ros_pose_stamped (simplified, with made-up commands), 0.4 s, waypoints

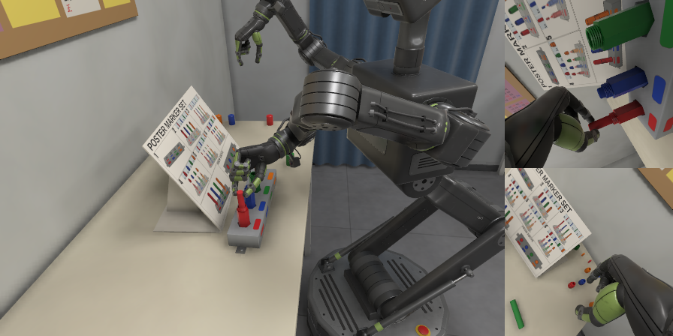R 339 -425 306, 1 -1 -100, 100 9 0, 27, tips 15 18 125, 15 76 126, 7 44 74, -10 40 66, -21 39 60. L 481 93 137, 50 79 -36, -85 53 -1, 4, tips 15 -31 125, 16 -57 126, 7 -44 67, -10 -42 59, -22 -41 54. Base. Camera 544 728 599, -13 -84 -53, -98 20 -8
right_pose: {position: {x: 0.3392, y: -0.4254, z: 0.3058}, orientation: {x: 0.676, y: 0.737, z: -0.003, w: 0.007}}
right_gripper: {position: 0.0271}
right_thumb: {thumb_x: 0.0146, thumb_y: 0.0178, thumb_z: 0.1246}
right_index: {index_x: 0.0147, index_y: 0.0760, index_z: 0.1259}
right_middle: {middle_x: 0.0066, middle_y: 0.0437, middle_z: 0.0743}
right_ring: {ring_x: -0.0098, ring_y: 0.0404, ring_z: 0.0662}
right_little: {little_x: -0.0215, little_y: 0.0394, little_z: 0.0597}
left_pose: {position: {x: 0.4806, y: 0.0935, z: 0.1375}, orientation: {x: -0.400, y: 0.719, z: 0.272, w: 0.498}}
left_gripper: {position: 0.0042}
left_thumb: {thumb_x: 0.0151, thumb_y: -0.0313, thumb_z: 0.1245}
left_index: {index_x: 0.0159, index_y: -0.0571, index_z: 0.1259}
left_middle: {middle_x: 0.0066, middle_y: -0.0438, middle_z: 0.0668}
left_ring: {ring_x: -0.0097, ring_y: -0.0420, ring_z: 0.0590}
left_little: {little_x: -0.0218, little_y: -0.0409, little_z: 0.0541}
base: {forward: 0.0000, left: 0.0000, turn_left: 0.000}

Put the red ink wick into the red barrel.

right_pose: {position: {x: 0.3391, y: -0.4251, z: 0.3060}, orientation: {x: 0.676, y: 0.737, z: -0.003, w: 0.007}}
right_thumb: {thumb_x: 0.0147, thumb_y: 0.0179, thumb_z: 0.1247}
right_index: {index_x: 0.0147, index_y: 0.0760, index_z: 0.1258}
right_middle: {middle_x: 0.0066, middle_y: 0.0438, middle_z: 0.0744}
right_ring: {ring_x: -0.0098, ring_y: 0.0405, ring_z: 0.0664}
right_little: {little_x: -0.0208, little_y: 0.0396, little_z: 0.0596}
left_pose: {position: {x: 0.4807, y: 0.0933, z: 0.1098}, orientation: {x: -0.400, y: 0.720, z: 0.272, w: 0.498}}
left_gripper: {position: 0.0000}
left_thumb: {thumb_x: 0.0171, thumb_y: -0.0383, thumb_z: 0.1226}
left_index: {index_x: 0.0170, index_y: -0.0504, index_z: 0.1238}
left_middle: {middle_x: 0.0065, middle_y: -0.0437, middle_z: 0.0664}
left_ring: {ring_x: -0.0098, ring_y: -0.0421, ring_z: 0.0584}
left_little: {little_x: -0.0215, little_y: -0.0409, little_z: 0.0542}
base: {forward: 0.0001, left: 0.0000, turn_left: 0.000}
